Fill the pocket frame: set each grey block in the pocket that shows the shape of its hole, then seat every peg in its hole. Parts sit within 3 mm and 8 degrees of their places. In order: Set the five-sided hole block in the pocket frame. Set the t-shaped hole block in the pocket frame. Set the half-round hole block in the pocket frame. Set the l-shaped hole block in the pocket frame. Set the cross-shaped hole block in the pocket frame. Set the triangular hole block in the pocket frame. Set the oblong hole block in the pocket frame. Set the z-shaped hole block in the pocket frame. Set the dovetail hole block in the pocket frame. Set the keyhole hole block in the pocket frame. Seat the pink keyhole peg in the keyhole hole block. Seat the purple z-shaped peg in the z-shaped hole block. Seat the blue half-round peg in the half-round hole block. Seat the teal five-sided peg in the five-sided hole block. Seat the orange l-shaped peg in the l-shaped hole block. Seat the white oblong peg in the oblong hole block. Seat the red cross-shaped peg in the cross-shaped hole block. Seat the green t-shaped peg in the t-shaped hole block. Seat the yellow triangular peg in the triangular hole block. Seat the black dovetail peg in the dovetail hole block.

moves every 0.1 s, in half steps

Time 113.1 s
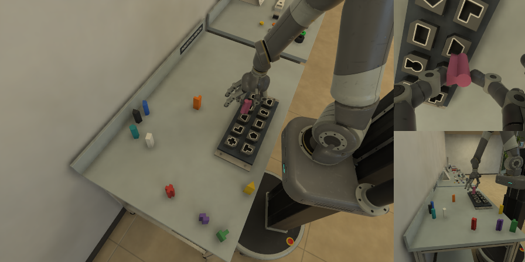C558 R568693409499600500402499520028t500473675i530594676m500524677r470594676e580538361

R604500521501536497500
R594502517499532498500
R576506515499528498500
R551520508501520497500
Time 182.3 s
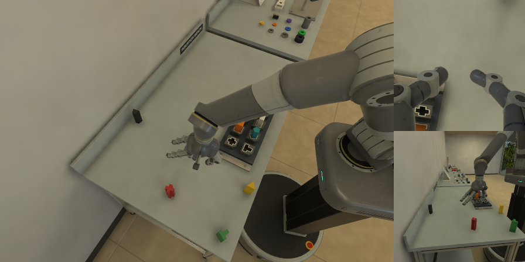C558 R507697336500600500405500533032t500471675i530622659m500526678r470624657e572555312

R401512423499494503500
R401512423501494502500
R410512431501494502500
R421510440499494503500
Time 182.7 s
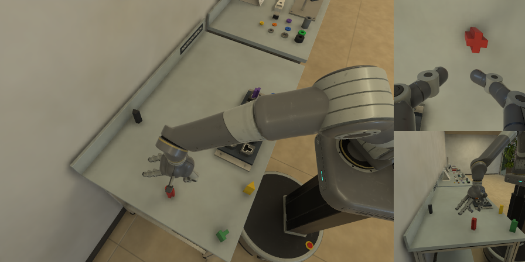C558 R487700320501600501404500528032t500471675i530622659m500526678r470624657e562567304

R444506457
R467504475
R486502490
hold
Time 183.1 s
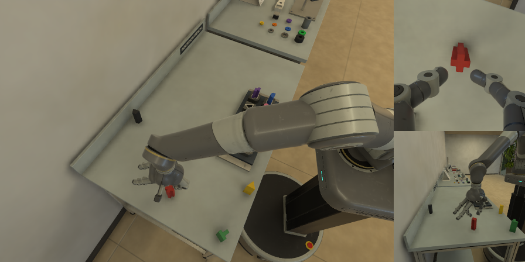C558 R480701315500600500404500527032t500471675i530622659m500526678r470624657e559573302

hold
hold
R500500500
hold
R499506498500502500500t500493500m500507500
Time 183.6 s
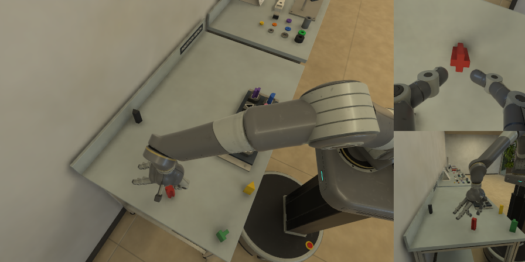C558 R480701315499600500404499528032t500471675i530622659m500526678r470624657e559573302

R498520494499506498500
R496534493499508498500
R496542495500506500500
R499538498500504500500t500499500
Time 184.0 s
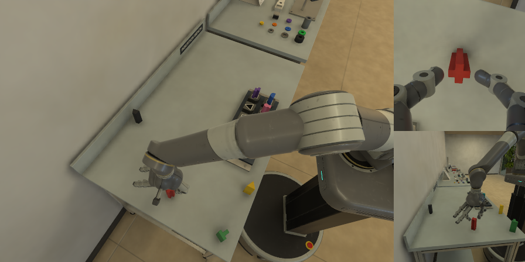C558 R479709314501600500405501532045t500465676i530622659m500533678r470624657e556577301

R502530499
R500518500
hold
hold
hold
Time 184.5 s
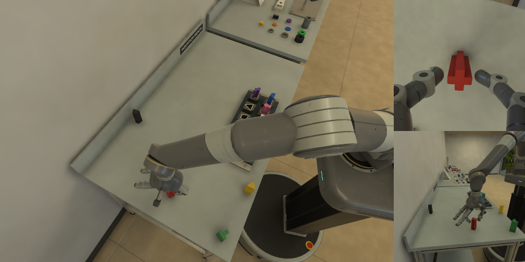C558 R479712314501600500405501533045t500465676i530622659m500533678r470624657e554580301

Rt500508500i500503497m500493500
Rt500511500m500489500
Rt500511500m500489500
Rt500502500i500503497m500497500
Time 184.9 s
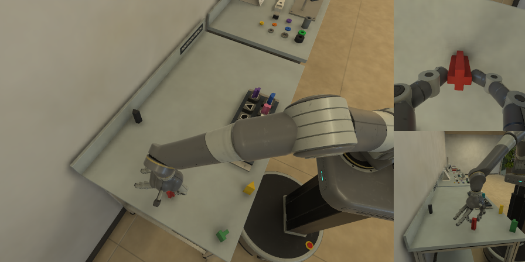C558 R479712314500600500405501533031t500472676i530621660m500526678r470624657e555580301

Rt500505498i500501499m500491497r500496503
Rt500510496i500497502m500483493r500493506
Rt500513495i500493505m500479492r500492506
Ri500492506r500492506
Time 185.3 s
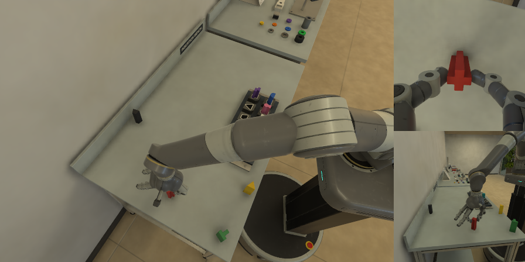C558 R479712314501600500405501533028t500473675i530613667m500525677r470617663e555580301

R506478506t500514496i500495504m500479493r500492506
R518440517500502500500i500499501r500492505e529456499
R542416537501504502500i500500499r500492505
R572416558500504500500r500492505
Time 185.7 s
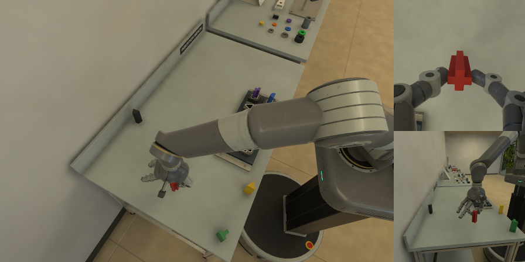C558 R486699319499600500406499534028t500474675i530607671m500525677r470608669e561571302

R588438576499506498500i500499500r500492505
R595472583499508498500r500492505
R597496584501506497500r500491504
R596502582501506497500
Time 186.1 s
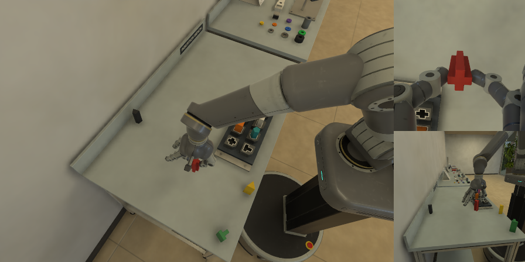C558 R507693337499600500408499539028t500474675i530602674m500525677r470598675e572556310

R596500582501508497500
R597498584499508498500r500498501
R596500582499506498500
R596500582501506497500
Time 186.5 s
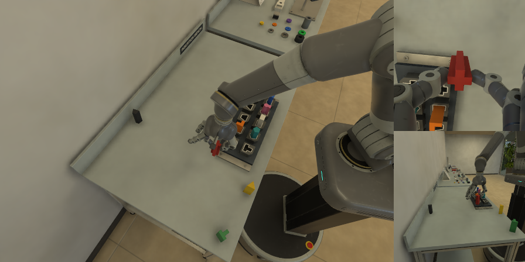C558 R529693356500600499410500543028t500474675i530602674m500525677r470595676e580548321

R593500577501506497500
R584500569500506500500e525484532
R565500557500506500500e518490523
R542500537e510494518
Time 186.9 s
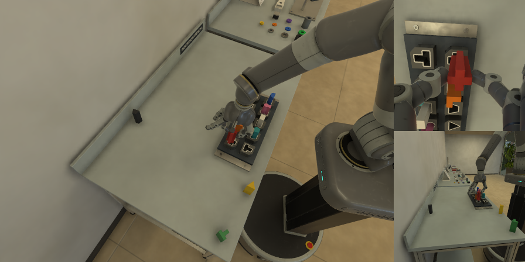C558 R544693369499600499412500547028t500474675i530602674m500525677r470594676e586544329

R523508520e497502511
R509522508e484510508
R501524502501500497500e481512506
hold
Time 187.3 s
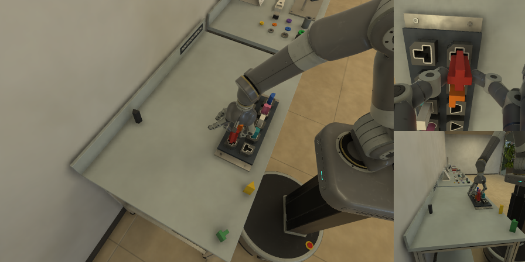C558 R547697371500600500412501547028t500474675i530602674m500525677r470594676e584545331

R499502498
hold
R500500500
R500502500
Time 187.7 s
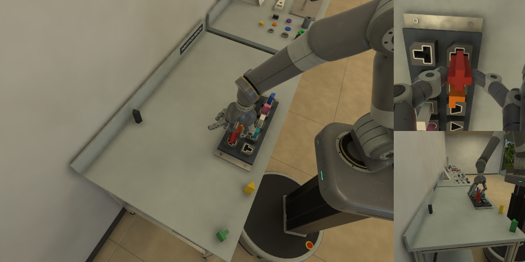C558 R547697371500600500412500547028t500474675i530602674m500525677r470594676e584545331

R502504499501500502500
R501506497
R502508499
R500512500
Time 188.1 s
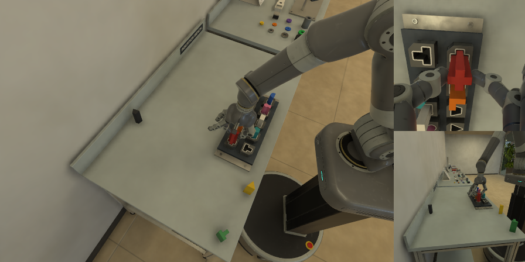C558 R547699371500600500412500547028t500474675i530602674m500525677r470594676e583546332

R500512500
R500510500
R502510499
R502512499
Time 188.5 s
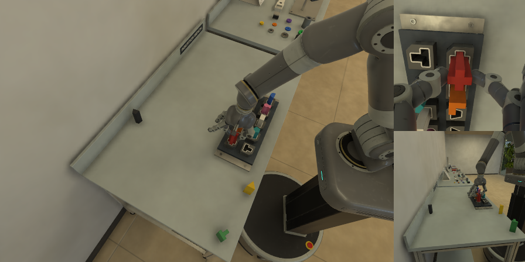C558 R547701371500600500412500547028t500474675i530602674m500525677r470594676e581547333

R500512500
R500510500
R500510500
R500510500
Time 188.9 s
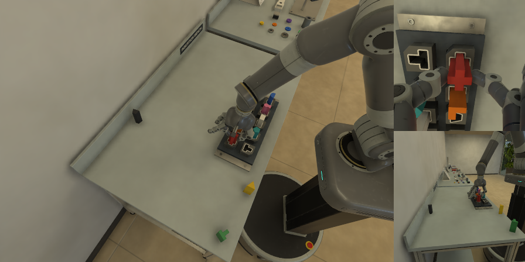C558 R547704371500600500412500547028t500474675i530602674m500525677r470594676e579548334

R500510500
R500510500
R500512500
R500510500
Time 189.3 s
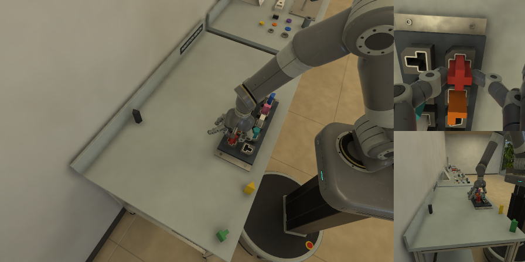C558 R547706371500600500412500547028t500474675i530602674m500525677r470594676e578550335

hold
R500500500
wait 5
R500498500t500512496i500506497m500481493
Rt500505499i500503499m500491498
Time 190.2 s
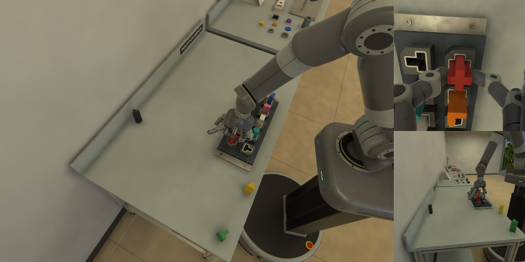C558 R547706371500600500412500547028t500474675i530604673m500525677r470594676e578550336

R500498500t500499500i500499500m500501500
R500498500t500498500i500497502m500502500
R500496500t500497500m500503500
R500494500t500496500m500503500
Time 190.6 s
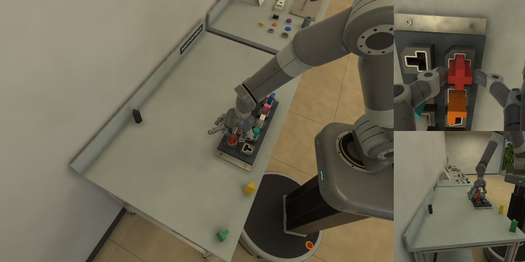C558 R547706371500600500412500547034t500471676i530601675m500528678r470594676e578550335

R500490500t500495500i500510493m500504500r500511494
R500484500i500513491r500517491
R500476500t500497500i500518487r500517491
R501470497i500515489r500516490
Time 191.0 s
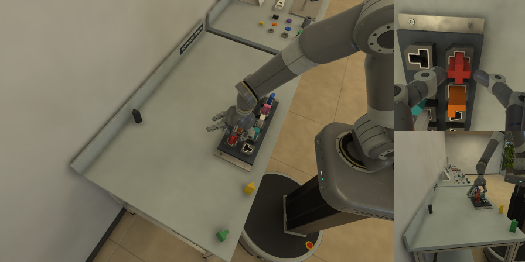C558 R547701371499600500412499547042t500467676i530612668m500532678r470611668e581548334

R499466484500494500500r500514489
R493466465500488500500i500505496r500511491
R488480430500478500500i500505496r500507494
R483494403502470499500i500505496r500504497
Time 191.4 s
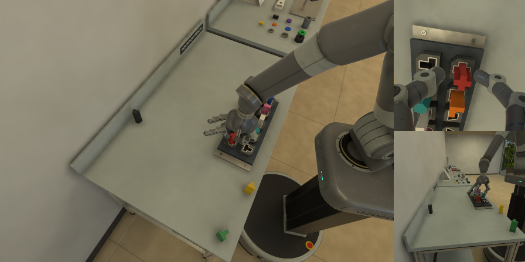C558 R545696360499600500407499536042t500466676i530618663m500532678r470623658e587543328

R480500387501466497500i500505496
R480500382499462498500i500505495
R478500383498462501500i500505496
R479500385498464501500i500504496
